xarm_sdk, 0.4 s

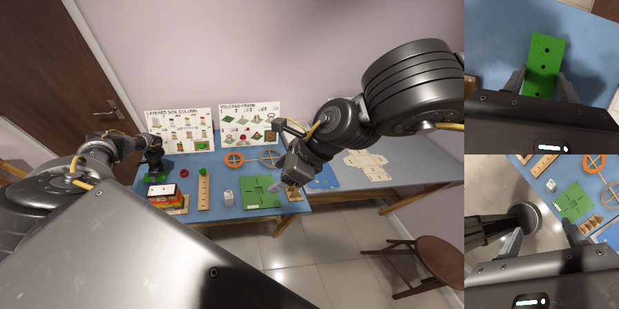R 373 35 482, -3 33 -94, 100 8 0, 74. L 344 682 42, -20 28 -94, 82 58 0, 57. Base. Head 28 50. Camera 119 37 840, 57 30 -77, 47 -88 0
right.set_servo_cartesian([373.0, 35.3, 481.9, -179.8, -19.3, 94.7])
right.set_gripper_position(572)
left.set_servo_cartesian([344.1, 682.5, 42.5, 179.9, -20.1, 125.3])
left.set_gripper_position(443)
base.move(0.0, 0.0, 0.0)
head.move(27.9, 49.9)

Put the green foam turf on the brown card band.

right.set_servo_cartesian([372.5, 35.2, 482.1, -179.9, -19.3, 94.7])
left.set_servo_cartesian([344.1, 681.0, 79.2, 179.9, -20.2, 106.7])
left.set_gripper_position(423)
base.move(-0.1, 0.0, 0.0)
